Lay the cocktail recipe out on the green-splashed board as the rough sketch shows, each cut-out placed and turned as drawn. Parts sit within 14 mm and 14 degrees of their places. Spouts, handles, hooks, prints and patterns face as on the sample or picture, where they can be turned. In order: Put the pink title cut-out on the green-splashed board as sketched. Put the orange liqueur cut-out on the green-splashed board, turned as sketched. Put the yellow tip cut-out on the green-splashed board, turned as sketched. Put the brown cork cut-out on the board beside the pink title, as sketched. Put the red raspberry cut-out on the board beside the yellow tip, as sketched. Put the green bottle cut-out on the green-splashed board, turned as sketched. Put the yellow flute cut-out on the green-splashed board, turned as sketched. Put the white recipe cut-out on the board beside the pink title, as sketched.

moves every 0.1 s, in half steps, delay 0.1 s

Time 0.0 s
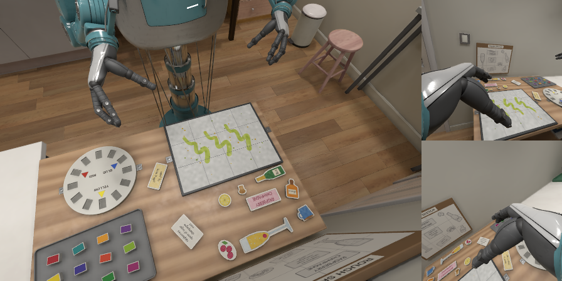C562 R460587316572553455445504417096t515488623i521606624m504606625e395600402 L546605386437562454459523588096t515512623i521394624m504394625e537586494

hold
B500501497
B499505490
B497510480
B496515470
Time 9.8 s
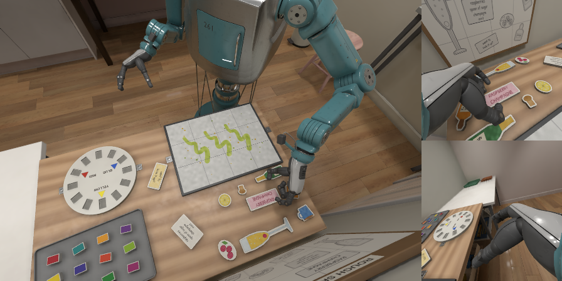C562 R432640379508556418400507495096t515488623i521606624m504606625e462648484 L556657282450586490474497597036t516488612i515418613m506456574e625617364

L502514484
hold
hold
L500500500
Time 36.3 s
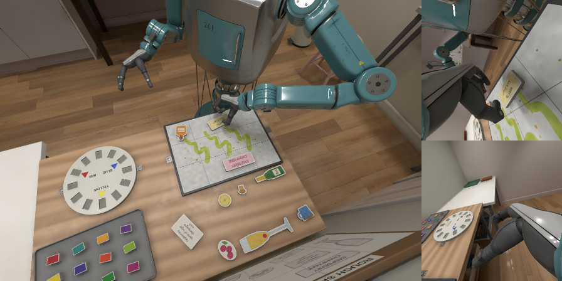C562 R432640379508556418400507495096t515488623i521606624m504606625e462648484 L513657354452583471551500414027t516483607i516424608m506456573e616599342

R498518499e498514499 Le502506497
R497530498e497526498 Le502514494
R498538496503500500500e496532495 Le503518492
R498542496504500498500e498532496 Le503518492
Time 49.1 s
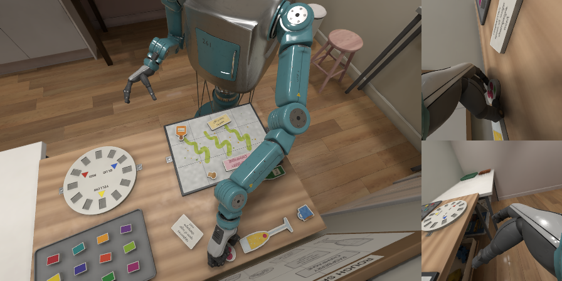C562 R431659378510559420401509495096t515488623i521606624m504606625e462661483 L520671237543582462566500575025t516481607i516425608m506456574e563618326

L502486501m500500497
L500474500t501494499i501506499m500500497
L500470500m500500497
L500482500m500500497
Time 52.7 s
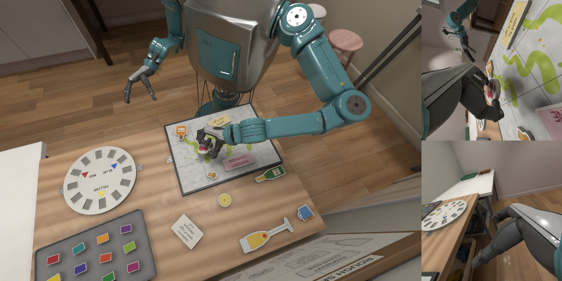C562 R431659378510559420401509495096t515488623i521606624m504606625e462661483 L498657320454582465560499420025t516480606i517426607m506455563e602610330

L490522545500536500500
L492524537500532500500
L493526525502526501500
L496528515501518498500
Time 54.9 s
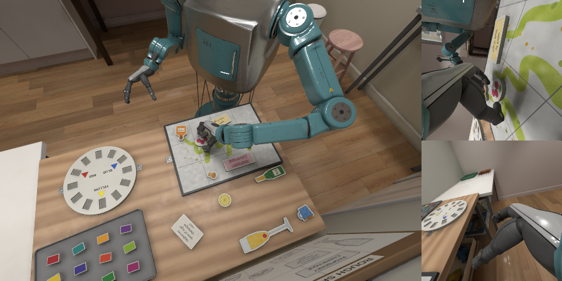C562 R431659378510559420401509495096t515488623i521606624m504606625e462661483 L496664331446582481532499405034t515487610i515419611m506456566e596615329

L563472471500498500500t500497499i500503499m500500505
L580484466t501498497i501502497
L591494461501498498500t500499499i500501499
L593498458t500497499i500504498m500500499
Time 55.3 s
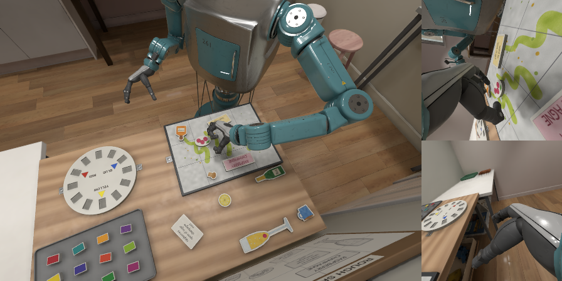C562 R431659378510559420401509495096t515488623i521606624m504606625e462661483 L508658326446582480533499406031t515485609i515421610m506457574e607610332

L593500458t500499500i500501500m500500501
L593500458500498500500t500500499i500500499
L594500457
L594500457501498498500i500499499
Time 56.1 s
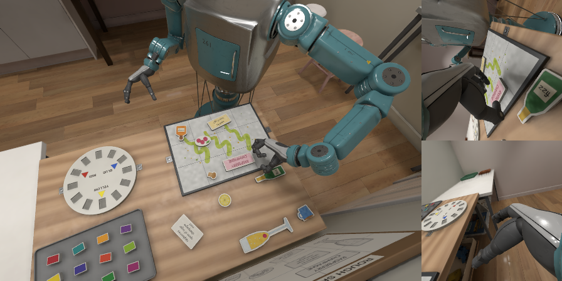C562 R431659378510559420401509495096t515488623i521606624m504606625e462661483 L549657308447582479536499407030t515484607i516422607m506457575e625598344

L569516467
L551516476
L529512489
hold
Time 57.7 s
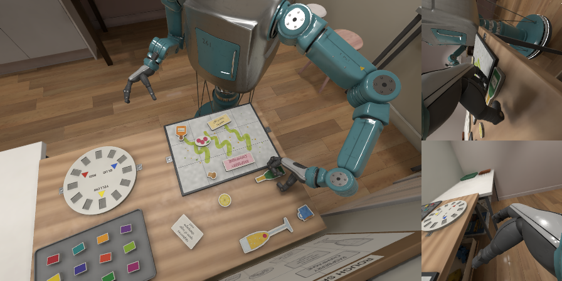C562 R431658378510559420401509495096t515488623i521606624m504606625e462661483 L563669296448583479538500407031t515484607i516419606m506457575e621602341

Lt501496499i501508501
L503516492
Lt501495500
hold
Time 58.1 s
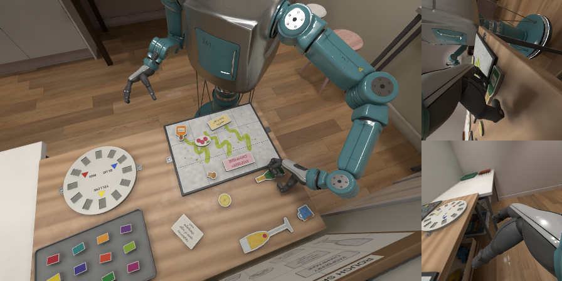C562 R431659378510559420401509495096t515488623i521606624m504606625e462661483 L563669295447582479538501407026t516481606i516422606m506457575e620603340

hold
hold
Lt500499500i500504502
Lt499504500
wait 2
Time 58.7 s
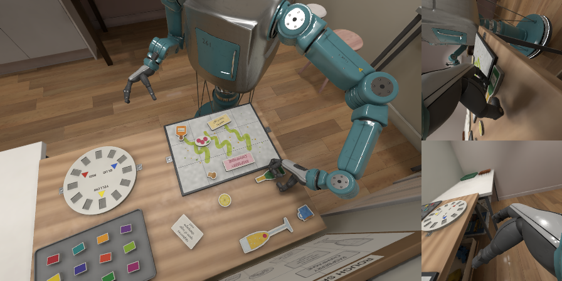C562 R431659378510559420401509495096t515488623i521606624m504606625e462661483 L563669295447582479538501408022t517478607i516424606m506457575e620603340

hold
Li500500501
Lt500497500i500502501m500500499
Lt500495499i500504500m500500497
Lt501494498i501506500
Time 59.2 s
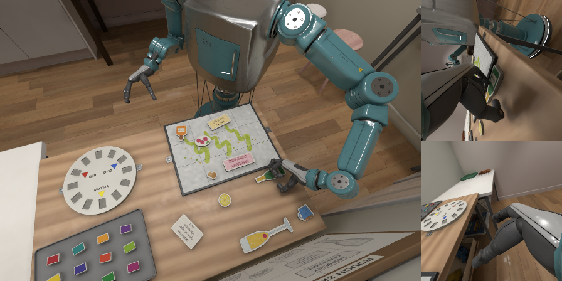C562 R431659378510559420401509495096t515488623i521606624m504606625e462661483 L563669295447583479538501408025t516480607i516423606m506457574e620603340

Lt501496499m500500497
Lm500500497
Lm500500497
Lm500500497
Lt500499499i500505501m500500497
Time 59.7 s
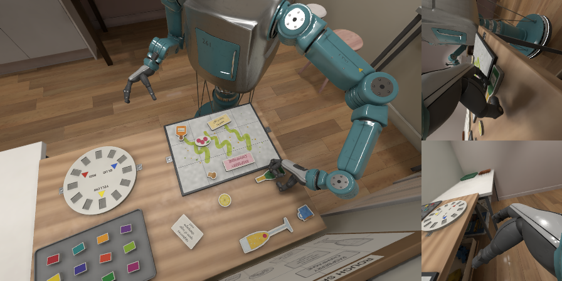C562 R431659378510559420401509495096t515488623i521606624m504606625e462661483 L563669295448583479538501408019t517475606i517426605m506457569e620603340

Lt500498499m500500497
Lt500498500m500500497
Li500505501m500500497
Lt500498500
Li500505501m500499498
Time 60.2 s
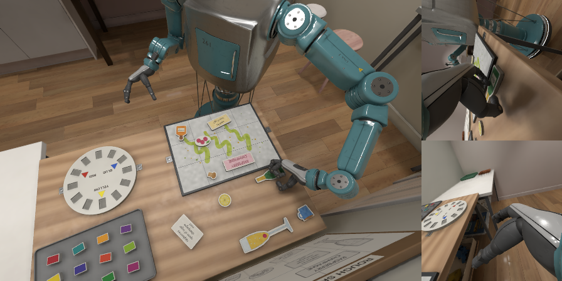C562 R431659378510559420401509495096t515488623i521606624m504606625e462661483 L563669295448583479538501408015t517473605i517428605m506456564e620603340

hold
Lm500499499
Lt500499500i500504501
hold
Lt500499500i500504501
Lt500499500i500505501
hold
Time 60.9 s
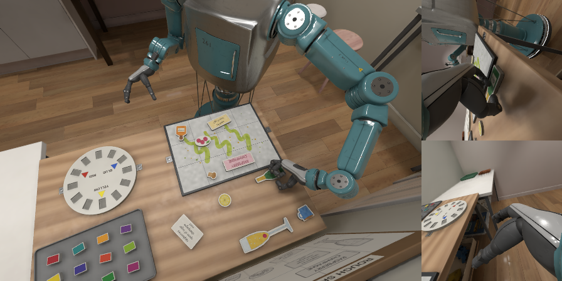C562 R431658378510559420401509495096t515488623i521606624m504606625e462661483 L563669295448583479538500408012t517470605i517430605m506455563e620603340

Lt500499500
Lt501498500i500504502
hold
hold
L505514496t500498500i500504501
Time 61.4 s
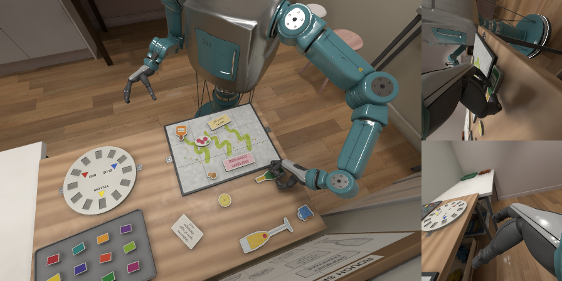C562 R431658378510559420401509495096t515488623i521606624m504606625e462661483 L563669295448583479538500408009t518468605i518433605m506455563e620603340

hold
hold
Lt500498499i500503501
Li500503501
hold
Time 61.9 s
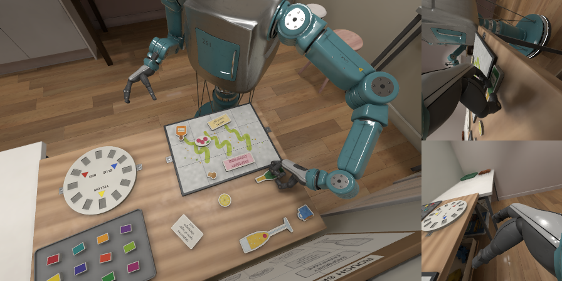C562 R431659378510559420401509495096t515488623i521606624m504606625e462661483 L563669295448583479538500408006t518467605i518435605m506455563e620603340

Li500504501
hold
Lt500499500
Li500503501
hold
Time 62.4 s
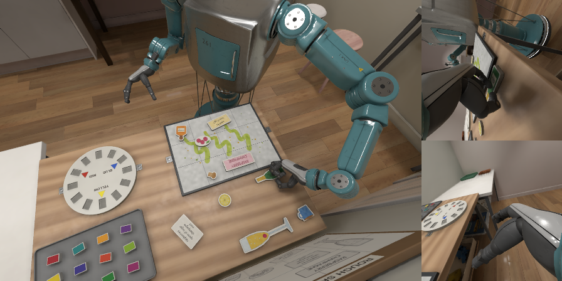C562 R431658378510559420401509495096t515488623i521606624m504606625e462661483 L563669295448583479538500408003t518465604i518437604m506455563e620603340

Lt500499500
Li500503501
Lt500499500
Li500503501
L505516496
Lt500499500i500503501
hold
L505518496
L505516496i500504501
L505508496
L505498496
L502486497t500499500i500503501
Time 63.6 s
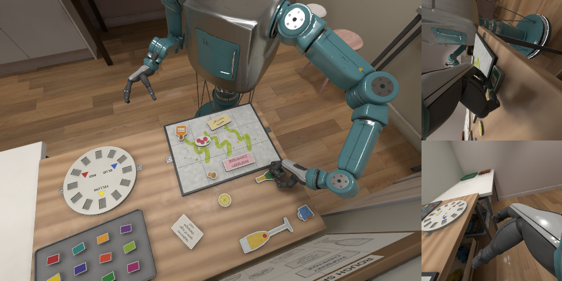C562 R431659378510559420401509495096t515488623i521606624m504606625e462661483 L563669295448583479538500408001t518463604i518439605m506455563e620603341

L501476498t500498500i500503500
R500500500 L500482500t500497500
Lt500502502i500500502m500501511
Lt500499502i500502502
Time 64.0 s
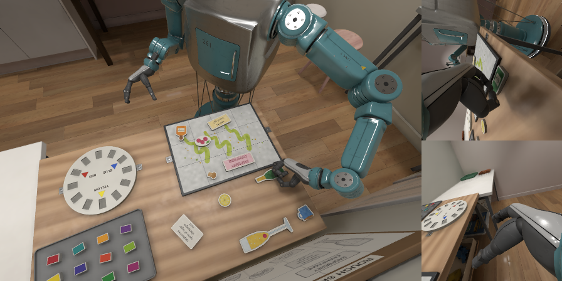C562 R431658378510559420401509495096t515488623i521606624m504606625e462661483 L564666294448583478538499408000t518461604i519443605m506455563e621602341

Lt500498502i500503502
Li500504501
L500500500t500506500i499496500
L498498499t500512501i499489500m500500501
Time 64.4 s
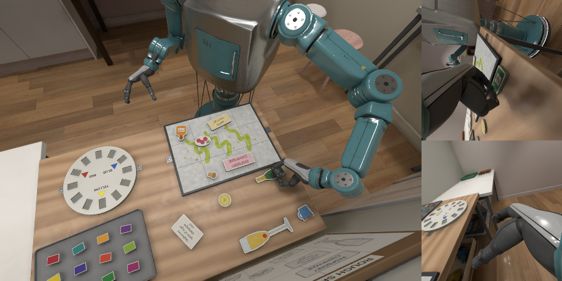C562 R431658378510559420401509495096t515488623i521606624m504606625e462661483 L563666294448583478538499408000t518460606i519445608m506456573e621602341

L496496499t499517500i498484499
L494496498t499518500i498482499
L492496497t498517505i498482506
L494496495t497516512i498482515
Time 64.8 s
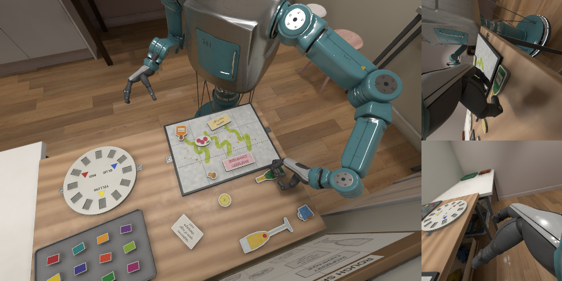C562 R431659378510559420401509495096t515488623i521606624m504606625e462661483 L563665294448583478538499408018t517476607i517430607m506456574e621602341

L494496495t498515516i499486517
L494498498t501510512i500493510
L494498498t503505506i500498504
L494496495t501501502
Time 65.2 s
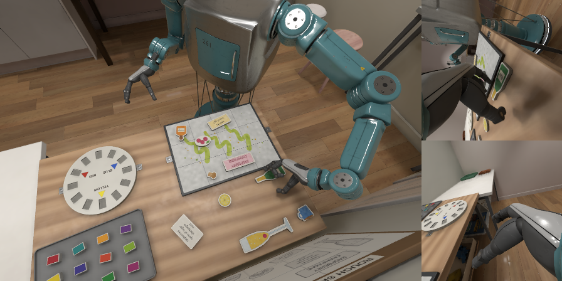C562 R431659378510559420401509495096t515488623i521606624m504606625e462661483 L561664293448583478538500407047t515495623i515409625m506456574e620602340

L494496495t501501501
L492498497
L494498498t498501500
L494498495
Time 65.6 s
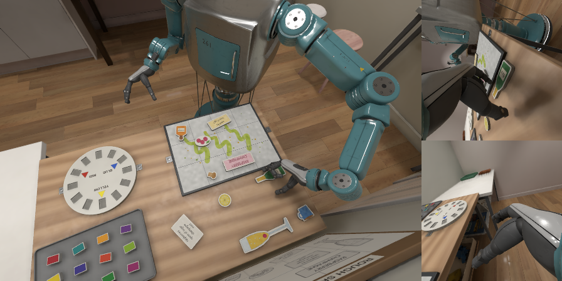C562 R431659378510559420401509495096t515488623i521606624m504606625e462661483 L560663293448583478538499407049t517497625i515409626m506456574e619602340

L494500495
L492500497
L494500498
L494500498
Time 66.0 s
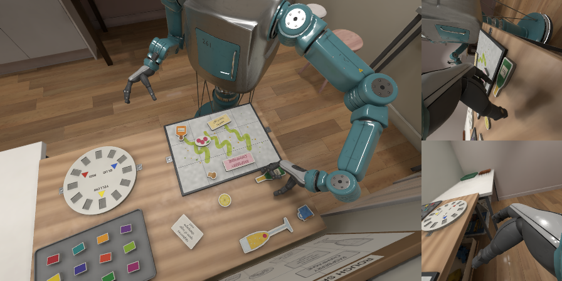C562 R431659378510559420401509495096t515488623i521606624m504606625e462661483 L558663292448583478538500408049t515497625i515409626m506456574e618603339

L494500498
L494500495
L494500495
L494502498
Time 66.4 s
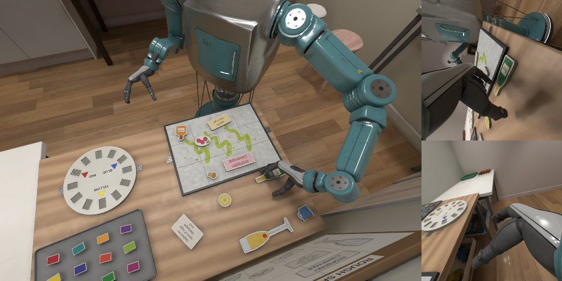C562 R431659378510559420401509495096t515488623i521606624m504606625e462661483 L557663291448583478538500408049t515497625i515409626m506456574e617604338

L496502499
L498506499
L498512499
L500516500
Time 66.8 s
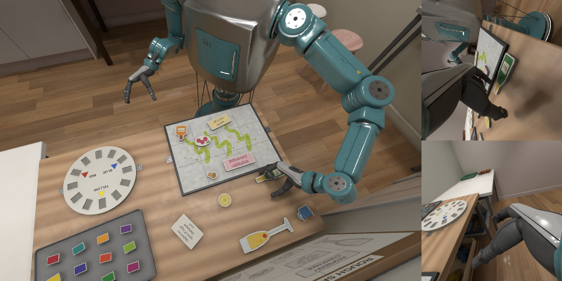C562 R431659378510559420401509495096t515488623i521606624m504606625e462661483 L556664291448583478538499407049t515497625i515409626m506456574e617604338

L500516500
L500512500
L500508500
L502504497500498500500
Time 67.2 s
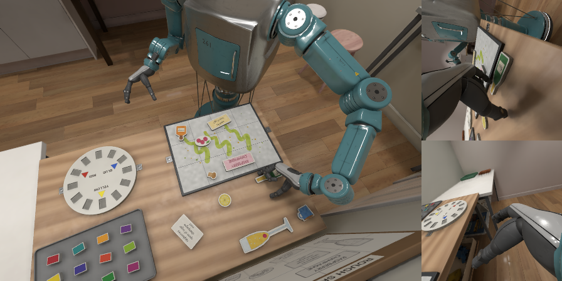C562 R431659378510559420401509495096t515488623i521606624m504606625e462661483 L556667290448583478538500407049t515497625i515409626m506456574e616606337

L505502491500496500500
L508500486500494500500
L511498483500492500500
L513498480500490500500
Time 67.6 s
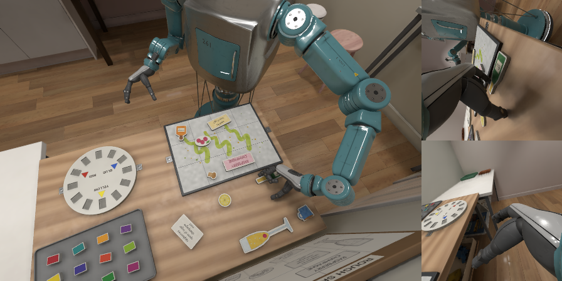C562 R431659378510559420401509495096t515488623i521606624m504606625e462661483 L557667289449583477540500409049t515497625i515409626m506456574e615606337

L514500478500490500500
L514500478500490500500
L515500481500490500500
L512500484498492499500
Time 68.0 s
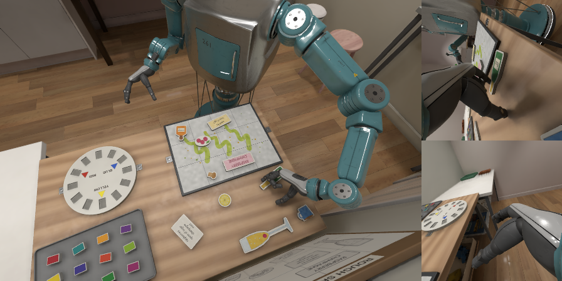C562 R431659378510559420401509495096t515488623i521606624m504606625e462661483 L560667284451583474547500412049t515497625i515409626m506456574e615606337

L509498489498494499500
L504484495
L502470501500498500500
L503462510500494500500
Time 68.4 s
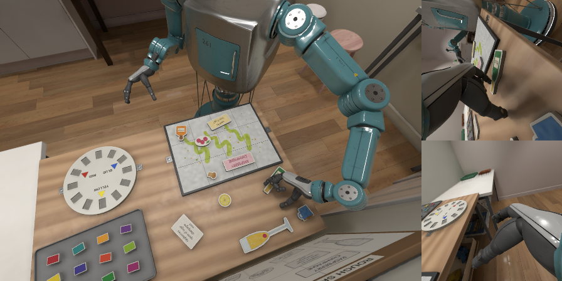C562 R431659378510559420401509495096t515488623i521606624m504606625e462661483 L562666282452583471551499414049t515497625i515409626m506456574e615606337

L505464516500490500500i500501499
L509476525502488501500t500496496i500506491
L511490531502486501500t501491488i501510484
L511500534500484500500t501489484i501508486
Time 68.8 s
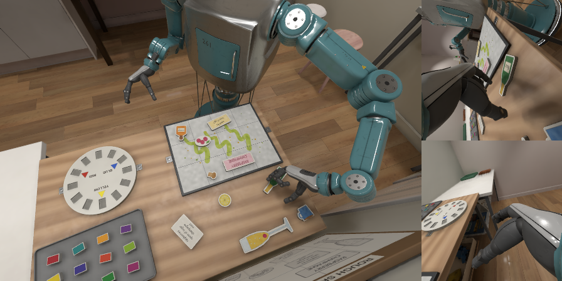C562 R431659378510559420401509495096t515488623i521606624m504606625e462661483 L563659285454583468556499417046t515496624i515412624m506456574e621601341

L512500537500484500500t501494496i500500502m500500499
L512500537499484502500t500501497i500500497m499500500
L513500535499484502500t500500497i500501498m499500500
L511500534500484500500t499497495i500505495m500500499
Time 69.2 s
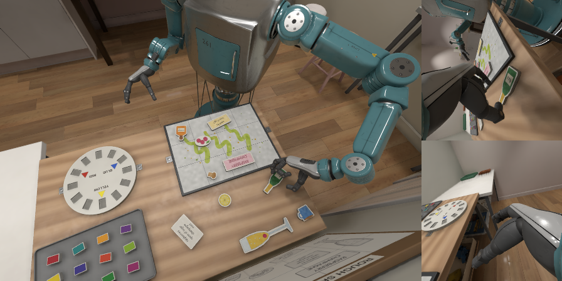C562 R431659378510559420401509495096t515488623i521606624m504606625e462661483 L566659292458583462566499425033t516486615i515418616m506456574e629593349

L511502531502484501500t499500497i500501497m501500500
L508510526502488501500t500500501i500501500
L507514518500492500500t500498501i500502499m500500499
L503510510500494500500t500500501i500499500m500500501
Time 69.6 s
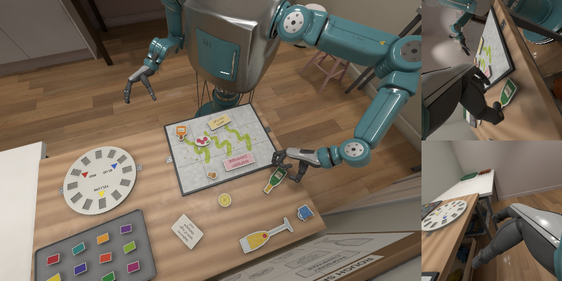C562 R431659378510559420401509495096t515488623i521606624m504606625e462661483 L568659299462583458574499433031t515486610i516422610m506457574e633585354

Lt500498500i500502499m500500499
Lt500496499i500504499m500500497
Li501505499
L498504496500502500500t500496499m500500497
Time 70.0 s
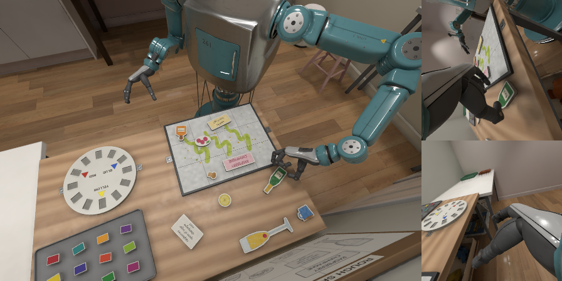C562 R431659378510559420401509495096t515488623i521606624m504606625e462661483 L569661300464582457576499435028t515484611i516424609m506456573e634584355

L491514485500504500500t500504498i499495500m500500503
L481526475500504500500i499494500
L480532474500504500500
L484530478
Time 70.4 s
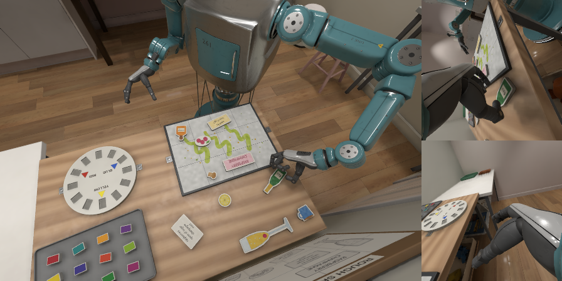C562 R431659378510559420401509495096t515488623i521606624m504606625e462661483 L567664297463582458575500433029t515484609i516423609m506457573e632588352

L491526485500502500500
L495524494t501498498i501503499
L497518498t501495498i501505499
L498510499
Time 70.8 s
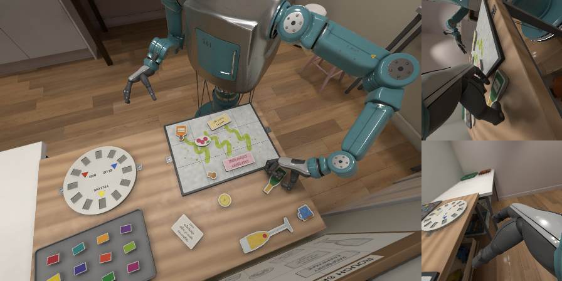C562 R431659378510559420401509495096t515488623i521606624m504606625e462661483 L564669294462583459573500432031t516485608i516421608m506456574e629594349

L498504499t500495500i500505500
Lt500496500i500505500
L501502498i501505500
L501504498t501498500i501505500
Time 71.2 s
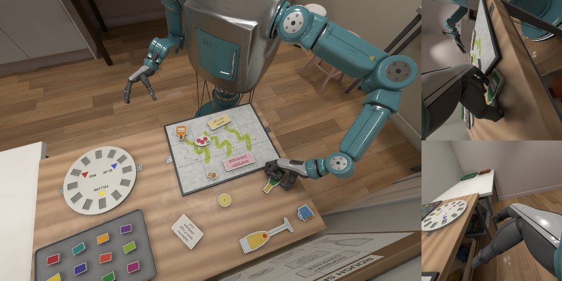C562 R431659378510559420401509495096t515488623i521606624m504606625e462661483 L564671294462583459573500432022t516479607i517427608m506456574e629595348

Lt500501499i500502499
L501502498t500499499i500503499m500500498
L501494498t500496499i501505498m500500497
L500482500m500500497
L500472500t501495499i501505499m500500497
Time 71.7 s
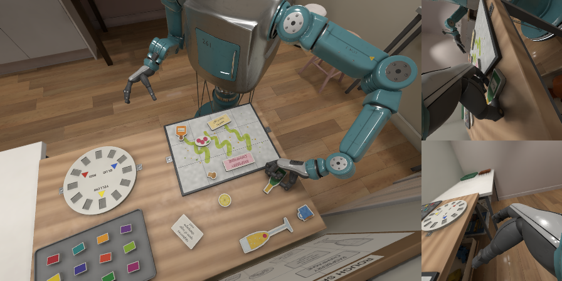C562 R431659378510559420401509495096t515488623i521606624m504606625e462661483 L564671294462583459573500432021t516479606i517430607m506456572e629595348

L500472500t500497500i500503500m500500497
L500484500t500498500m500500497
Lm500500497
Lt500498499
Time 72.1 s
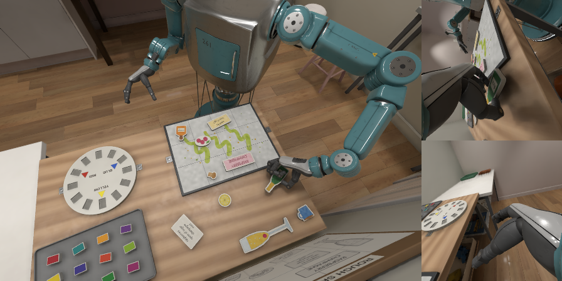C562 R431659378510559420401509495096t515488623i521606624m504606625e462661483 L564666294462583458573500432020t516478607i517429608m506456569e630593349

hold
L497496500500498500500
L482482504500488500500
L467470507500478500500
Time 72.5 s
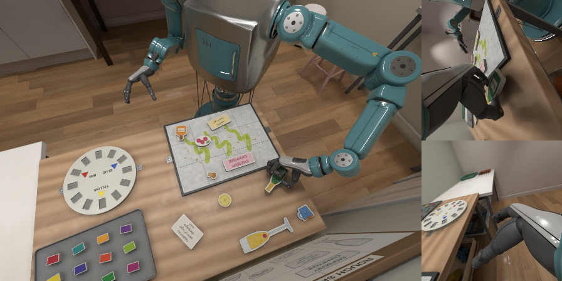C562 R431659378510559420401509495096t515488623i521606624m504606625e462661483 L564665294462583458574500432020t516478607i517429608m506456567e630593349

L450468512501470498500
L439474513501466498500
L433482514500466500500
L433488514500466500500
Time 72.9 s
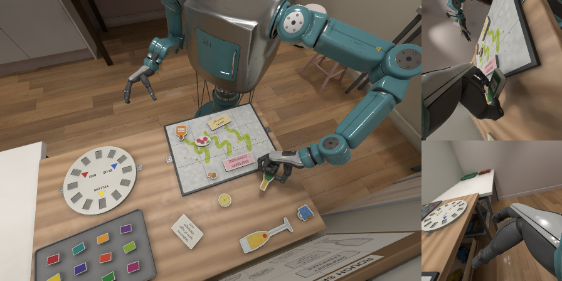C562 R431659378510559420401509495096t515488623i521606624m504606625e462661483 L554659295472583452586499449020t516478607i517429608m506456567e631589351

L436494514500468500500
L439498513500468500500
L437500512500468500500
L436500511499468502500e472538471
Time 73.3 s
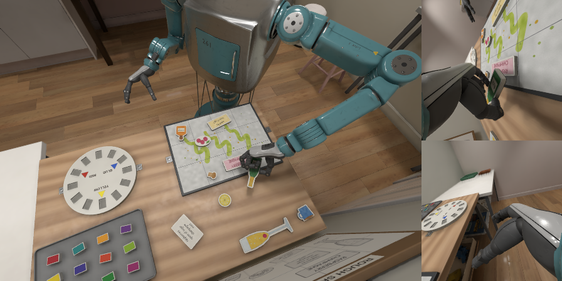C562 R431659378510559420401509495096t515488623i521606624m504606625e462661483 L541658298485583446596499470020t516478607i517429608m506456567e629593348

L433500511499466502500e457548464
L429498510500464500500
L429498510500462500500
L427498512499462502500
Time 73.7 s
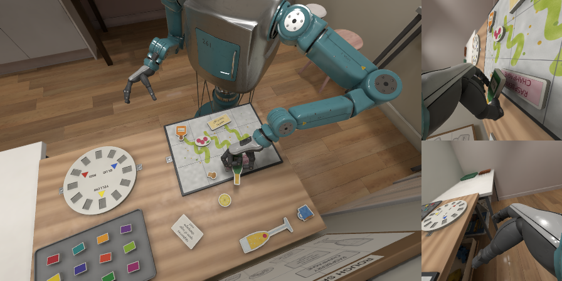C562 R431658378510559420401509495096t515488623i521606624m504606625e462661483 L527658301498583444600499494020t516478607i517429608m506456567e620604341

L426498511499462502500
L426500511500462500500
L427500512498462499500
L426500514498462499500
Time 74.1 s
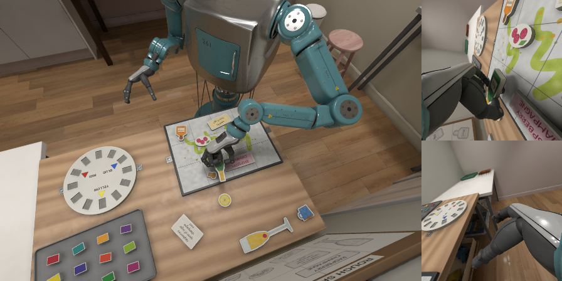C562 R431659378510559420401509495096t515488623i521606624m504606625e462661483 L511657303513583446597499522020t516478607i517429608m506456567e601620333

L426502514500462500500i501504498
L430508512500464500500
L436514511500464500500
L444520510498466499500
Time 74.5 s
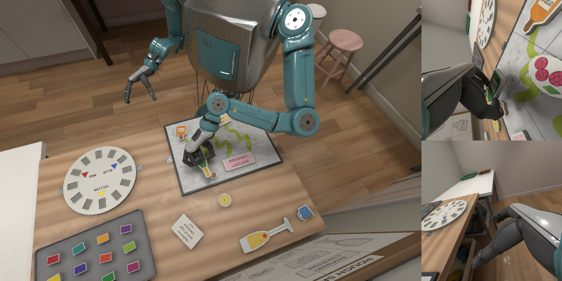C562 R431659378510559420401509495096t515488623i521606624m504606625e462661483 L496658306528583451587499549020t517478607i517429608m506456567e575630332

L455524508498470499500i500503499
L471528505500478500500e449508514
L482528504499486502500
L492526501499492502500
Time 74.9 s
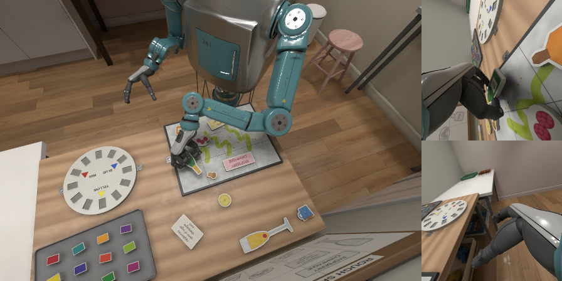C562 R431659378510559420401509495096t515488623i521606624m504606625e462661483 L487663308538583459574499567020t517478607i517429607m506456567e558634335

L497522500500498500500
L500516500
L500510500
hold
